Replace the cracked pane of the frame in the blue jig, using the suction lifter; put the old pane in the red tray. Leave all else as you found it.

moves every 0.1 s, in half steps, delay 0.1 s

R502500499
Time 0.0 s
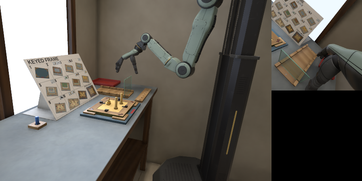C516 R488556571500600500401500510115t519487648i527625649m505626650r484626645e583541528

R503490497
R502474492
R500468469499502498500
R499470440500506494500
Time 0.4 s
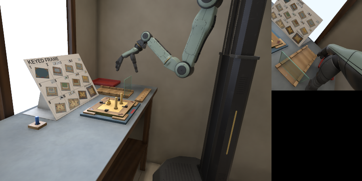C516 R487552568501600500401501511115t519487648i527625649m505626650r484626645e581541529

R498480415498508491500
R497494402497510489500
R496502398497510489500
R496502398497510489500
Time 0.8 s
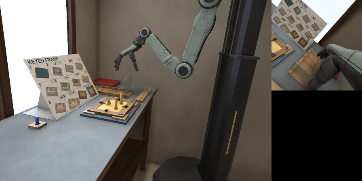C516 R487549551508600499402508518115t519487648i527625649m505626650r484626645e581541525

R496500400497510489500
R496500400496508491500
R496500406496508491500
R497502418498506491500
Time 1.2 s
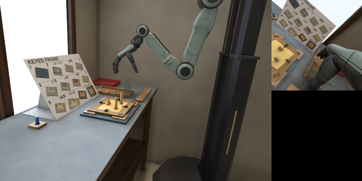C516 R486549529515599496404516525115t519487648i527625649m505626650r484626645e579541519

R499502442498504493500
R501502465497504497500
R502500484
hold
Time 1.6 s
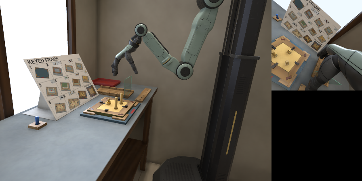C516 R486549518519598495406520528115t519487648i527625649m505626650r484626645e576540516

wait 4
R502502499
hold
R505502497
hold
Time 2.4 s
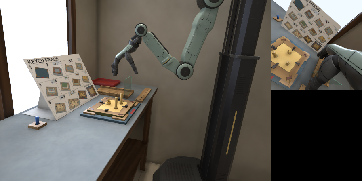C516 R486549518519598494406520528115t519487648i527625649m505626650r484626645e576540516

hold
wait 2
R501502496 B500500499
B500500498
B500500497
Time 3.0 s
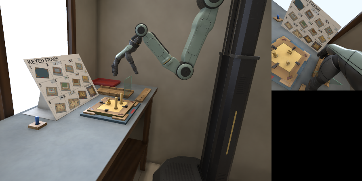C516 R486549517519598494406520528115t519487648i527625649m505626650r484626645e576540516

R503500497500498500500 B500500497
R503500495 B500500497
R502500494 B500500496
R502502494 B500500495
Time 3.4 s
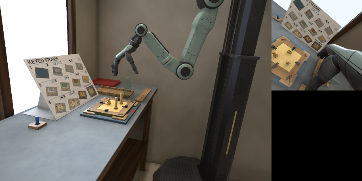C516 R486549518519598494406520528115t519487648i527625649m505626650r484626645e576540516

R502502492500498500500 B500500494
R503502490 B500500494
R503500488500498500500 B500500494
R502500486500498500500 B500500493
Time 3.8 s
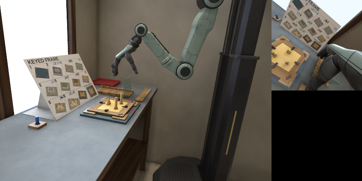C516 R486549519519598494406520529115t519487648i527625649m505626650r484626645e576540516

R502500486500496500500 B500500492
R502502486 B500500492
R502502484500498500500 B500500491
R502502484500496500500 B500500490
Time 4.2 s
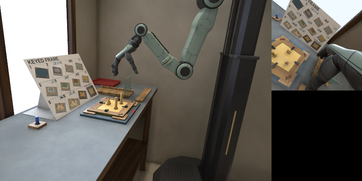C516 R486549519519598494406520529115t519487648i527625649m505626650r484626645e576540517

R502500484 B500500490
R501500480500496500500 B500500490
R501500480500496500500 B500500489
R503502480500496500500 B500500488
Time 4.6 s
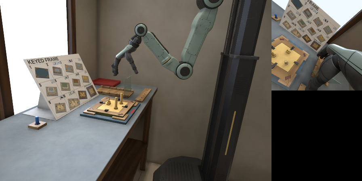C516 R486549519519598494407520529115t519487648i527625649m505626650r484626645e576540517

R503502480499496502500 B500500487
R502502478499496502500 B500500487
R500500475500494500500 B500500487
R500500475500494500500 B500500487
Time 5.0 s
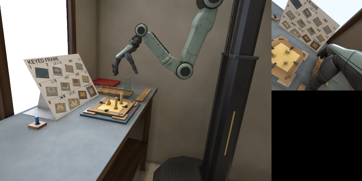C516 R486549520519598494407520530115t519487648i527625649m505626650r484626645e576540518

R500502475500496500500 B500500486
R501502473500494500500 B500500485
R501500473500494500500 B500500484
R501500471500494500500 B500500484
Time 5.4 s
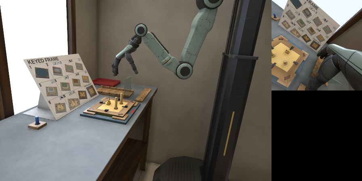C516 R486549520519598494407520530115t519487648i527625649m505626650r484626645e576540519

R502502469500494500500 B500500484
R502502469498494499500 B500500483
R502502468498494499500 B500500483
R500500467499494502500 B500500482
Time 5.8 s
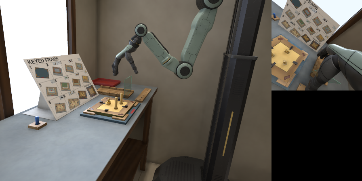C516 R486549521519598494407520530115t519487648i527625649m505626650r484626645e576540519

R500500467499492502500 B500500482
R500502467500492500500 B500500481
R501502465500492500500 B500500481
R501500463500492500500 B500500481
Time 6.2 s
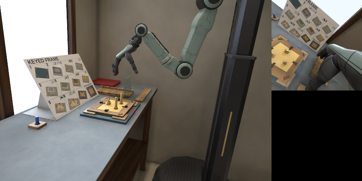C516 R486549521519598494407520530115t519487648i527625649m505626650r484626645e576540520

R501500463500492500500 B500500480
R500502463500494500500 B500500480
R500502463498494499500 B500500480
R500500463498492499500 B500500479
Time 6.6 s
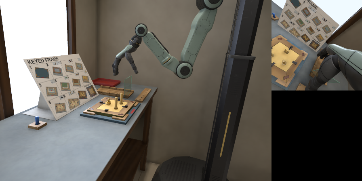C516 R486549521519598494407520531115t519487648i527625649m505626650r484626645e576540521

R501500463500492500500 B500500478
R502500461500492500500 B500500478
R501502459499490502500 B500500478
R501502459499490502500 B500500478
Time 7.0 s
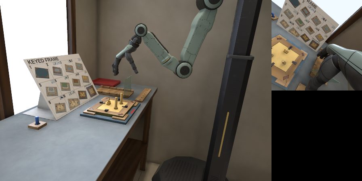C516 R486549522519598494407520531115t519487648i527625649m505626650r484626645e576540522

R501502457500492500500 B500499478
R501500457498492499500 B500499477
R501500459498490499500 B500499477
R499500458500490500500 B500499477
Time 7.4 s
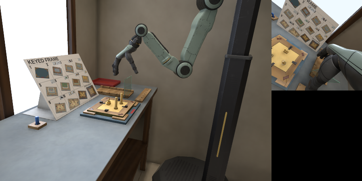C516 R486549522519598494407520531115t519487648i527625649m505626650r484626645e576540522

R499500456500490500500 B500499477
R500500454500490500500 B500499476
R502502455499492502500 B500499476
R502502455498492501500 B500499476
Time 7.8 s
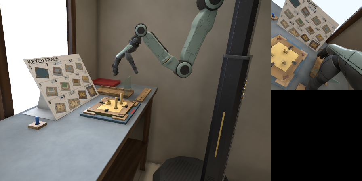C516 R486549522519598494407520531115t519487648i527625649m505626650r484626645e576539523

R502500455498490499500 B500499476
R500500454500490500500 B500499475
R500502454500490500500 B500499475
R502502455500490500500 B500499475
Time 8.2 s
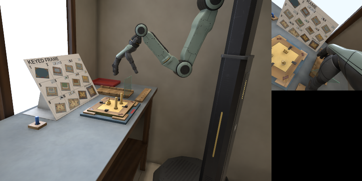C516 R486549522519598494407520531115t519487648i527625649m505626650r484626645e576539524

R502500453500490500500 B500499476
R500500452498490499500 B500499475
R500500454498490501500 B499499475
R501500457499490502500 B499499475
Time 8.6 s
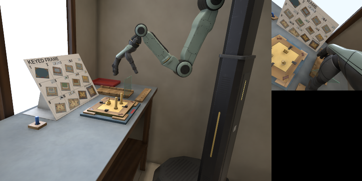C516 R486549522519598494407520531115t519487648i527625649m505626650r484626645e576539525

R504500455500490500500 B500499474
R503500457498490499500 B500499474
R501500459498490499500 B500499475
R501500457498490501500 B500499475
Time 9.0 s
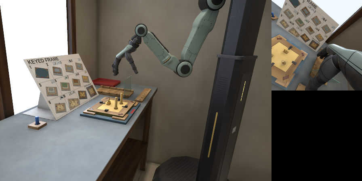C516 R486550522519598494407520531115t519487648i527625649m505626650r484626645e577538526

R503500457498490501500 B500499475
R504500460500490500500 B500499475
R506498462500490500500 B500499475
R506498462498490501500 B499499475
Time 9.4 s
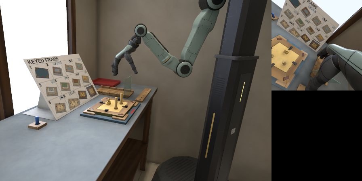C516 R485550521519598495407520531115t519487648i527625649m505626650r484626645e578538528

R505500464498490501500 B499499474
R506498469498492499500 B499499471
R505498466498492499500 B498499470
R501500459499490502500 B498499471
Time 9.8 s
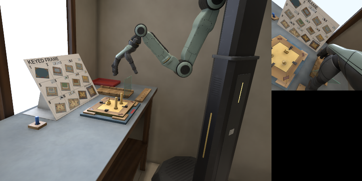C516 R486549522519598494407520531115t519487648i527625649m505626650r484626645e578538529

R498502452499490502500 B499499471
R498502452500490500500 B499499472
R500502454498490499500 B499499473
R502502455498490499500 B500499474
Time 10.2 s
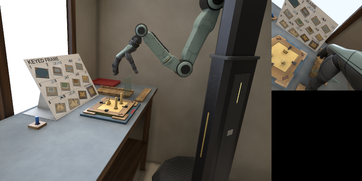C516 R486549522519598494407519532115t519487648i527625649m505626650r484626645e579538529

R502500455500490500500 B501499475
R500500452500490500500 B501499478
R499502450498490499500 B501499479
R499502450498488499500 B500499478
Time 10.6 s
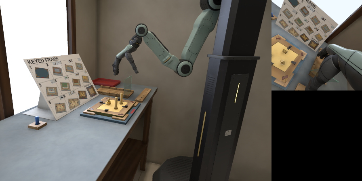C516 R486549522519598494407520532115t519487648i527625649m505626650r484626645e579538529

R500500454499490502500 B500499478
R501500459499492502500 B500499477
R502502461498490499500 B500499478
R501502459498490499500 B499499478
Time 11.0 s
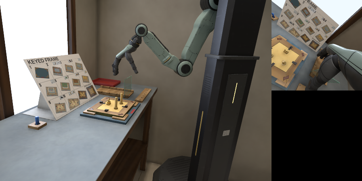C516 R486549522519598494407519531115t519487648i527625649m505626650r484626645e580537529

R499502458500492500500 B499499478
R501502459500492500500 B499499477
R502500461500492500500 B499499478
R502500461498492501500 B499499479
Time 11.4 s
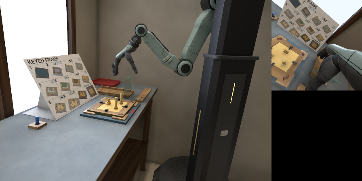C516 R486549521519598494407520531115t519487648i527625649m505626650r484626645e580537529

R501502459498490501500 B500499479
R500502461500490500500 B500499480
R500500461500492500500 B499499481
R500500461500492500500 B499499481
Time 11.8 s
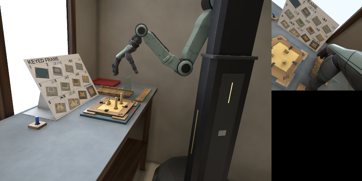C516 R486549521519598494407520530115t519487648i527625649m505626650r484626645e580537529

R502502461500492500500 B499499480
R501502465499492502500 B499499481
R500500467498492501500 B499499481
R501500465498492499500 B499499481
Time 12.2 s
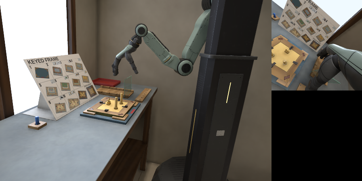C516 R486549521519598495407519530115t519487648i527625649m505626650r484626645e581536529

R501500465500494500500 B499499482
R501502465500494500500 B500499483
R501502465500492500500 B500499484
R502502468500492500500 B499499484
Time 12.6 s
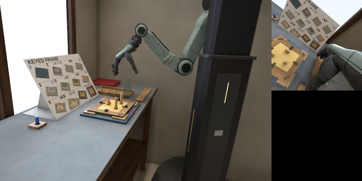C516 R486549521519598494407520531115t519487648i527625649m505626650r484626645e581536529

R502502468500494500500 B499499484
R502500469500494500500 B500499484
R501500471500494500500 B500499486
R499502473498494501500 B499499487
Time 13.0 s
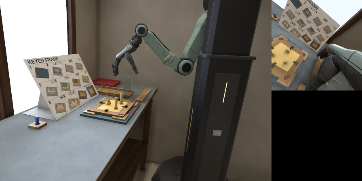C516 R486549520519598495407520530115t519487648i527625649m505626650r484626645e581536529

R498502470498494501500 B499499487
R498502470500494500500 B499499486
R496502474500494500500 B499499487
R496502476500494500500 B500499488
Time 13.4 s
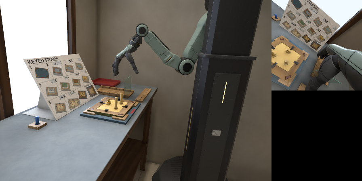C516 R487549519519598494406520530115t519487648i527625649m505626650r484626645e580535528

R496504476500494500500 B500499489
R496504476 B500499490
R494504478500496500500 B499499490
R493504480500494500500 B499499490
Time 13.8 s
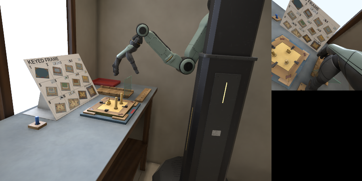C516 R487549519518598494406519530115t519487648i527625649m505626650r484626645e578534528

R493504480 B499499490
R494502482500496500500 B500499491
R494502484 B500499491
R497502487498496499500 B500499492
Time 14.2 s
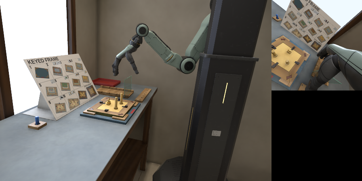C516 R487549518519598495406519529115t519487648i527625649m505626650r484626645e577533527

R502500486 B500499493
R502498484500498500500 B500499493
R502498486500498500500 B500499494
R499498487500496500500 B500499495
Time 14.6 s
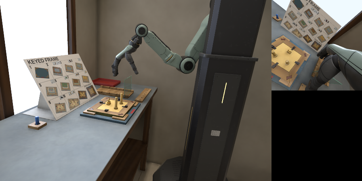C516 R486549518519598494406520529115t519487648i527625649m505626650r484626645e577533527

R499500489 B500499496
R501500490500498500500 B500499496
R501500490 B500499496
R500500492500498500500 B500499497
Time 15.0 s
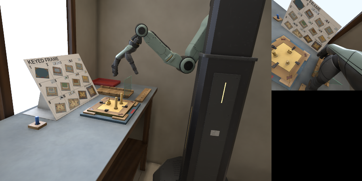C516 R486550518519598494406520528115t519487648i527625649m505626650r484626645e577533527

R500500494
R499500496 B499499499
R501500496
R502498499
